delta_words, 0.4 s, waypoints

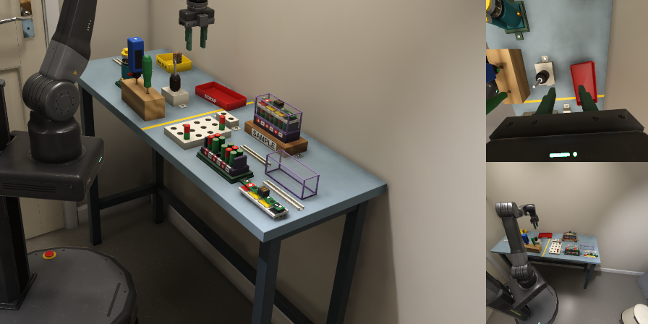R -114 660 1919, 0 100 1, 81 0 59, 44. Base. Camera 849, 3 50 87, 100 -7 0

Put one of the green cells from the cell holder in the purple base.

R right 42 near 118 tipaway 0 close 6 B500500500
